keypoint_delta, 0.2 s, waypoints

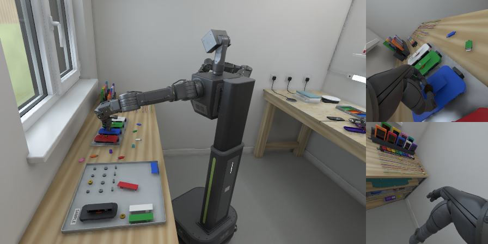R 145 442 1745, 1 100 0, -65 0 76, 81, tips 13 -11 103, 20 90 104, 5 89 105, -8 34 55, -18 33 50. L -439 682 1283, 0 100 -1, 13 -1 -99, 10, tips 16 -24 90, 15 -55 92, 6 -37 60, -8 -35 54, -18 -33 49. Base. Camera 1525, 3 42 91, 100 -8 0

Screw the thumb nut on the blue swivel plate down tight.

R500500500497500503503500496t500500500m500500500r500500499l500500499 L500500500499500510501499491t498494499i501508498m500500500l500500500 B500500500
